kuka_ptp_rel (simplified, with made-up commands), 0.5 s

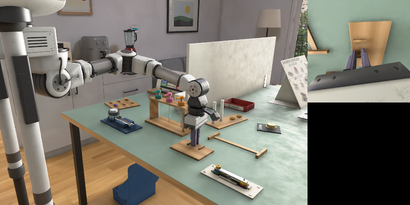R joints -14 95 101 99 86 78 -6, 666 -292 872, -1 1 -100, -98 -21 1, 15. Torso joints 662. Base. Camera -53 -832 1317, 65 70 -30, 73 -68 -1

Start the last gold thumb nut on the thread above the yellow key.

PTP_REL {A1 4.37, A2 4.29, A3 -3.41, A4 -2.09, A5 -5.24, A6 3.12, A7 -22.90}
GRIP(0.0)
